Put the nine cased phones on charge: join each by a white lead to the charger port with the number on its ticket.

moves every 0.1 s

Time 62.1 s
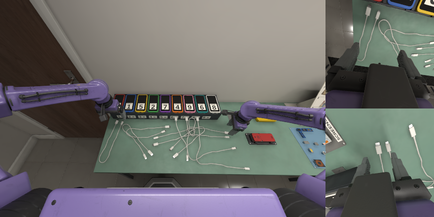C555 R603672333500600500481500402053e624559276 L436644336500600500600500500094e384552281 E500555

hold
hold
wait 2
R499508501500500500470
R498517502
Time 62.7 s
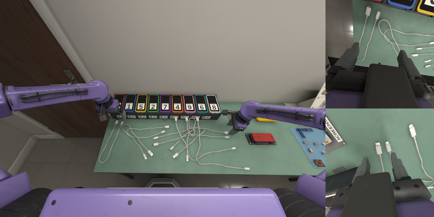C555 R603672333500600500481500402038e624559276 L436644336500600500600500500094e384552281 E500555

R498527502499500500500
R498532502
R499530502e491516517
R499525501e493514513
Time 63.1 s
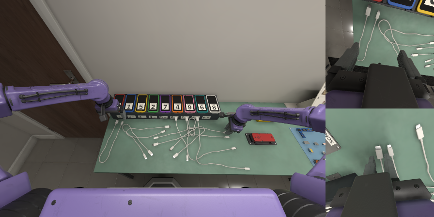C555 R602681334500600499481499402023e621563282 L436644336500600500600500500094e384552281 E500555

R500516500e497510506
R500508500
hold
hold
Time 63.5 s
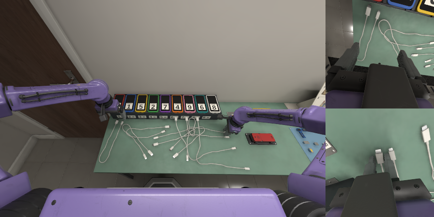C555 R602685334500600499481499402023e620566284 L436644336500600500600500500094e384552281 E500555

hold
R500500500500500500477
hold
hold
hold
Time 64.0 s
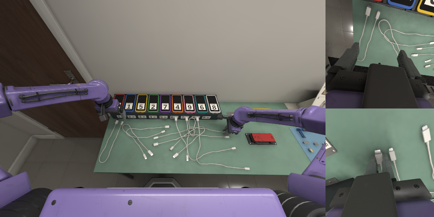C555 R602685334500600499481499402015e620566284 L436644336500600500600500500094e384552281 E500555

R500497499
R500491499
R500483499
R500475500
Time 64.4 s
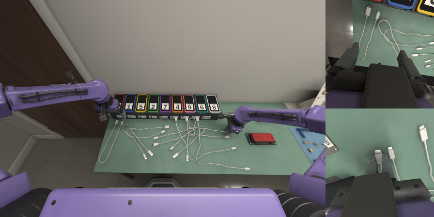C555 R602682334500600500481500402015e621564283 L436644336500600500600500500094e384552281 E500555

R499473500
R499475499500500500500e507490487
R499482499
hold
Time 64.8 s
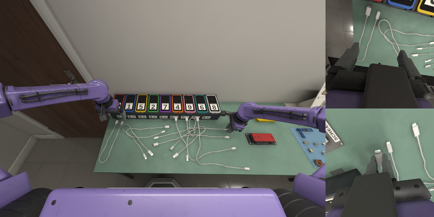C555 R602675334500600500481500402015e623561279 L436644336500600500600500500094e384552281 E500555

R500496500
hold
R500499500
hold
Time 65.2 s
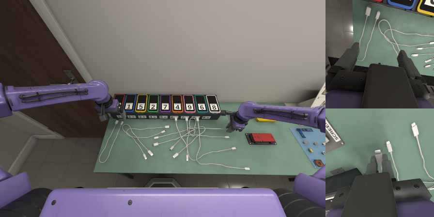C555 R602674334500600500481500402015e623560278 L436644336500600500600500500094e384552281 E500555

R500499500500499500500
R497499502500493500500
R493499504500486500500
R488499506500477500500
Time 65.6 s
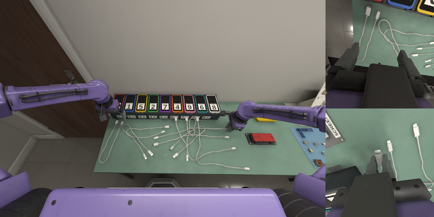C555 R601674334500600500489500401015e623560279 L436644336500600500600500500094e384552281 E500555

R485498507500471500500
R483498508500467501500e497505506
R482498509500465501500e497505506
R482498509500465501500e497506506
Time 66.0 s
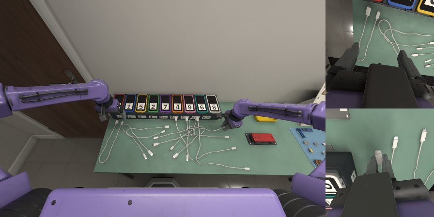C555 R595674337500600499525500403015e621561281 L436644336500600500600500500094e384552281 E500555

R482498509500465501500
R482498509500465501500
R482498509500465501500
R482498509500465500500
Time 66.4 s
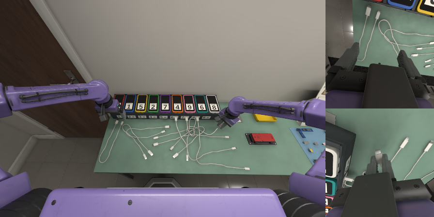C555 R590673340499600499560500420015e619562284 L436644336500600500600500500094e384552281 E500555

R482499508500465500500e493505510
R482499509500465500500e493507510
R482500508500465501500
R482501509500465501500
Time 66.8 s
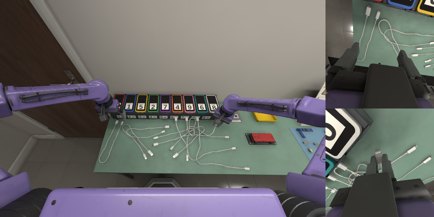C555 R584673343499600499586500449015e617564287 L436644336500600500600500500094e384552281 E500555

R482504509500465501500
R482509509500465500500
R483515509499466500500
R486516513500472500500e486517516
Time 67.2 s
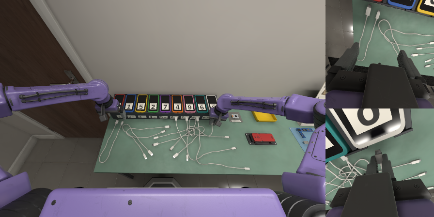C555 R578676345500600498599500485015e613566292 L436644336500600500600500500094e384552281 E500555

R490515515500480500500
R494510513500489500500
hold
hold
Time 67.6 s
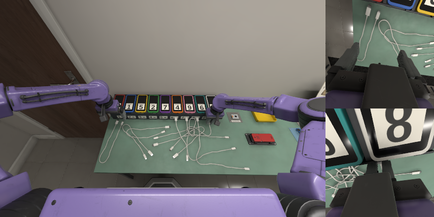C555 R576680349500600497600500499015e610571295 L436645336500600500600500500094e384553281 E500555

hold
hold
R500500501500499500500
R500500502
R500500505
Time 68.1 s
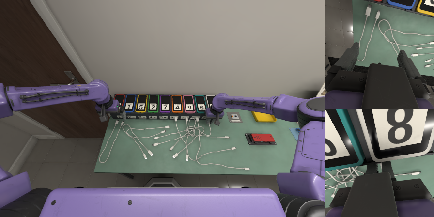C555 R576680350500600497600500499015e609571295 L436645336500600500600500500094e384553281 E500555

R500499507
R500499509
R500499510
R500500512
